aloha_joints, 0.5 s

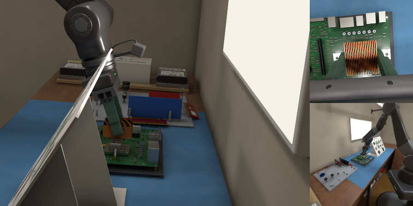R joints 43 40 89 6 32 -13, 428 -422 840, 28 -19 -94, -56 -83 0, 56. Torso joints 379. Base. Camera -111 -1315 1171, 56 79 -26, 83 -56 7
[0.756, 0.695, 1.557, 0.097, 0.551, -0.232, 0.51, 0.379, 0.000, 0.000, 0.000]

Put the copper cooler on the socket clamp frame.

[0.754, 0.698, 1.560, 0.097, 0.543, -0.231, 0.39, 0.379, 0.000, 0.000, 0.000]
